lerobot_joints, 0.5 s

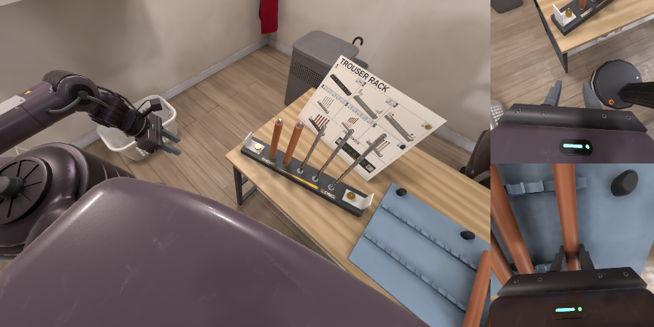R joints 65 65 -113 30 -53 32 80, 355 -711 27, 0 0 -100, -21 -98 0, 24. L joints 100 125 -108 124 -64 12 44, 301 413 191, 35 -35 -87, -71 -71 0, 41. Torso joints 723. Base. Head 31 60. Camera 110 33 697, 43 26 -87, 51 -86 0
{"right_j1.pos": 65.1, "right_j2.pos": 65.3, "right_j3.pos": -113.3, "right_j4.pos": 30.4, "right_j5.pos": -52.8, "right_j6.pos": 31.7, "right_j7.pos": 80.1, "right_grip.pos": 22, "left_j1.pos": 99.7, "left_j2.pos": 125.3, "left_j3.pos": -108.1, "left_j4.pos": 124.0, "left_j5.pos": -64.0, "left_j6.pos": 11.5, "left_j7.pos": 44.4, "left_grip.pos": 37, "t1.pos": 723.0, "forward.pos": 0.0, "left.pos": 0.0, "turn_left.pos": 0.0, "pan.pos": 30.9, "tilt.pos": 60.0}

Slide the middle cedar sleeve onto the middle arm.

{"right_j1.pos": 73.9, "right_j2.pos": 73.4, "right_j3.pos": -110.8, "right_j4.pos": 40.9, "right_j5.pos": -59.2, "right_j6.pos": 23.5, "right_j7.pos": 77.0, "right_grip.pos": 0, "left_j1.pos": 99.7, "left_j2.pos": 125.3, "left_j3.pos": -108.1, "left_j4.pos": 124.0, "left_j5.pos": -64.0, "left_j6.pos": 11.5, "left_j7.pos": 44.4, "left_grip.pos": 37, "t1.pos": 723.1, "forward.pos": -0.1, "left.pos": 0.0, "turn_left.pos": 0.0, "pan.pos": 30.9, "tilt.pos": 60.0}
